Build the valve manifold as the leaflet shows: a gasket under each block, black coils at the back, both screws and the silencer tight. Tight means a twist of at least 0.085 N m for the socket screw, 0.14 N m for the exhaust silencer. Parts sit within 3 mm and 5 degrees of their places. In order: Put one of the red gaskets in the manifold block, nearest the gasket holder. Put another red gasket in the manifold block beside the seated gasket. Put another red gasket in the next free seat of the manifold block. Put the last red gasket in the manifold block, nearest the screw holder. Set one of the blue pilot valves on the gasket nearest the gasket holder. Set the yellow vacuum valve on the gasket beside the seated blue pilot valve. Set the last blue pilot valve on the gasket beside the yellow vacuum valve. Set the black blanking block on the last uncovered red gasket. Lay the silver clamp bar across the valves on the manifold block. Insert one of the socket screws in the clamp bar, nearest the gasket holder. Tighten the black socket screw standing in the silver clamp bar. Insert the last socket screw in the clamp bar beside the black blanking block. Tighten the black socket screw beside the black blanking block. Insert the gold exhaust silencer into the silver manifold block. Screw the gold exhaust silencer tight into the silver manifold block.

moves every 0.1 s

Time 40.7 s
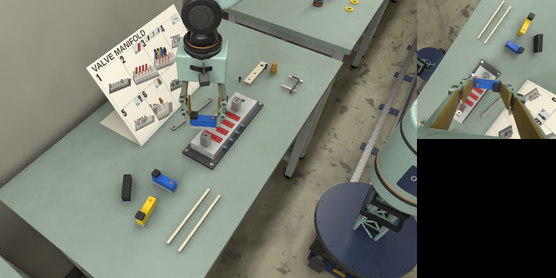C551 R498672408500600500402500519075e587511404

R509504509501536500500
R511508510501532500500
R512517511500524500500
R512529511
R508534508
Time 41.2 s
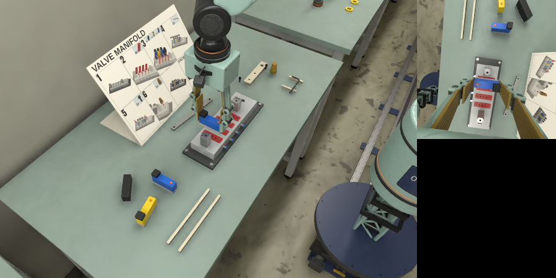C551 R503682413500600500418500557075e587512407

R504527504
R501514501501500500500
R500505500
hold
hold
hold
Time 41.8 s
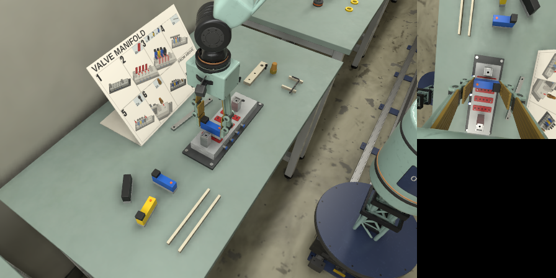C551 R504687414500600501418500557075e583515408

R500500500500501500500
hold
hold
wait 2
R501502499
R501503499499501500500
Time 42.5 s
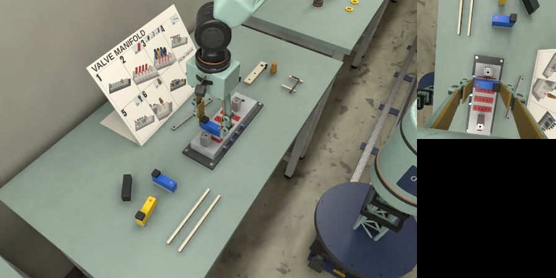C551 R504688414500600501418500558075e583515407

R500505499
R500505500
R500506500
R501506500
R500504500
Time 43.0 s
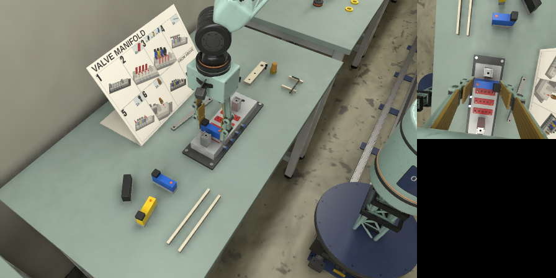C551 R504691414500600500419500558075e581517408

R500502500
hold
hold
R500500500500500500510
hold
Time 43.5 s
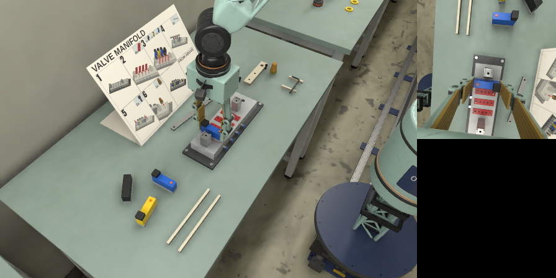C551 R504691414500600500419500558076e581517408

R500500500
hold
R501496500
R500487500
R498473497
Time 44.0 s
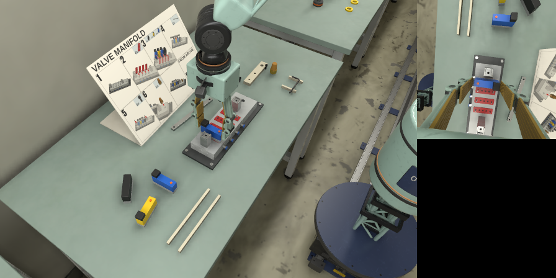C551 R504688414500600500419500558085e582516408

R495459493
R490456486501496500503
R483464478501490500500
R479480472500480499500
R477492469500470499500
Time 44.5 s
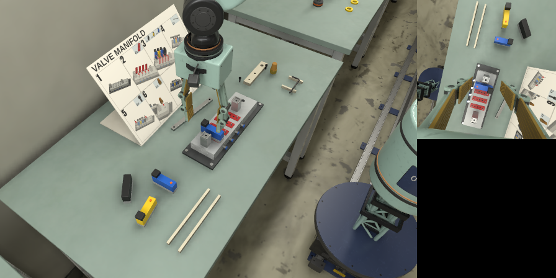C551 R497671404500600500409500541088e588510402

R475501466500464500500
R471507460499463500500
R467510456499463500500
R466511454499464501500
R467510453499464501500
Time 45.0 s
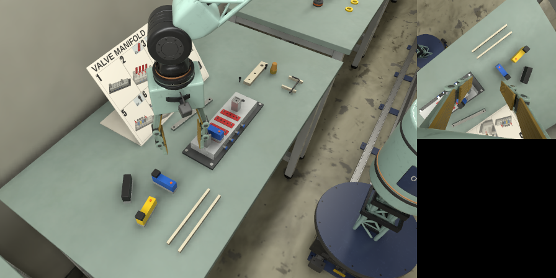C551 R481674383501600501403501476088e577520391

R466510454499464501500
R466511454499464501500
R467511454498464502500
R468511456498464502500
R470511460498464502500
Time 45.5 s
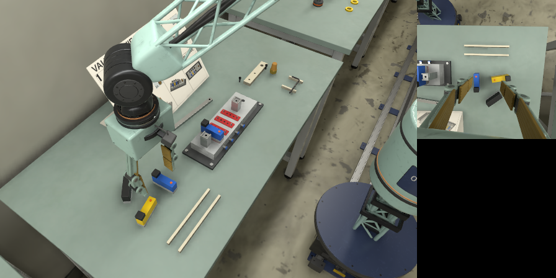C551 R465678362502600501433502425088e565536378

R475515466499470502500
R481522475499482502500
R488525484499492502500
R494522493
R499514498
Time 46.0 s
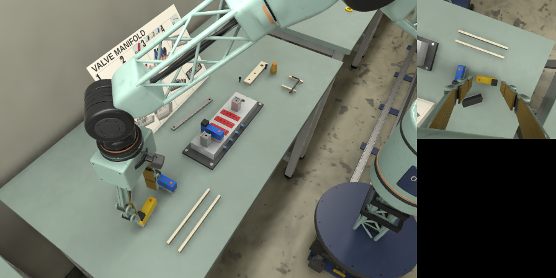C551 R456689350501600501460502408088e557548371

hold
hold
hold
R500500501
hold
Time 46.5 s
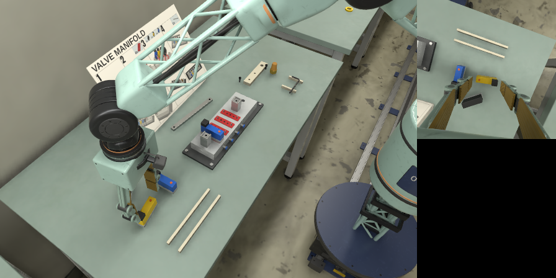C551 R456690351500600501459501409088e557548372

hold
hold
R500508500
R500516500
R500523500500501500500
R500523500
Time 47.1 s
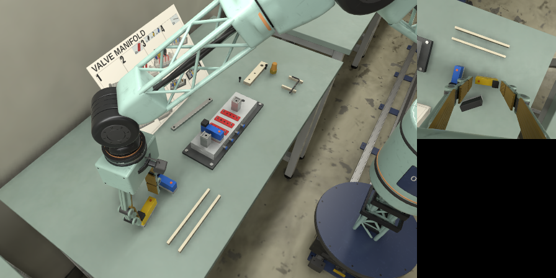C551 R456695351500600501459501409088e555550371

R500519500
R500514500
R500507500
hold
hold
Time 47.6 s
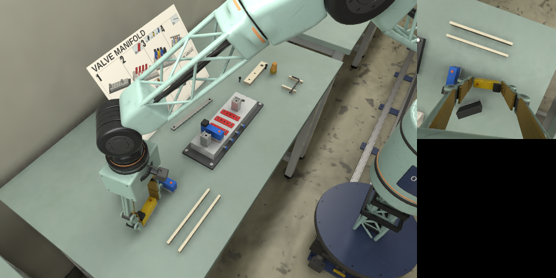C551 R456702351500600500458501409088e553554371

hold
R500500500500500500477
hold
hold
hold
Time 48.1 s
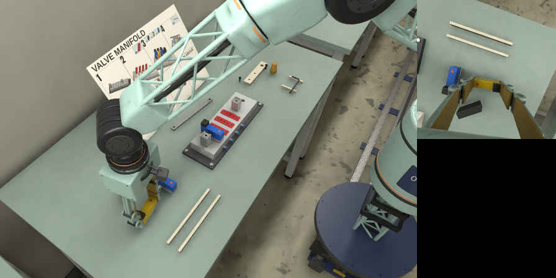C551 R456702351500600500458500409075e553553371

hold
hold
R500495500
R501485501
R505473506500502500500
R511463515500506500500
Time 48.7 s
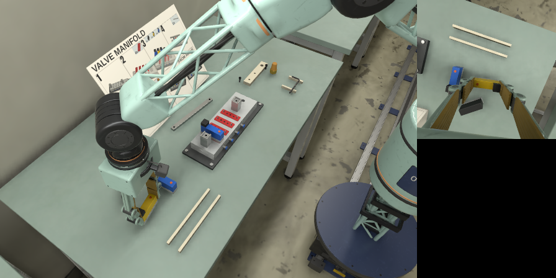C551 R457696352500600501457500410075e556550372

R518463526499515500500
R525471536499526499500
R530480543500533498500
R533483547500535498500
R535482549501535498500
